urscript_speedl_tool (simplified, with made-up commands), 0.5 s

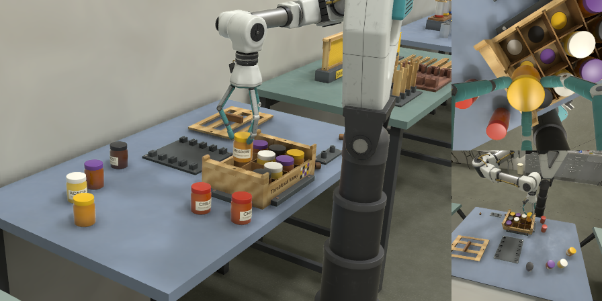R 67 630 1675, 0 100 0, 100 0 -9, 47, tips 0 -30 199, 25 14 199, -27 15 199. Base. Camera 800, 1 37 93, 100 -3 0

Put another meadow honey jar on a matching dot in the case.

speedl(in_tool([0.001, 0.004, 0.097, -0.01, -0.02, 0.00]), a=5)
rq_move(209)
set_thumb([0.000, 0.000, 0.000])
set_index([0.000, 0.000, 0.000])
set_middle([0.000, 0.000, 0.000])
set_base([0.000, 0.000, 0.000])
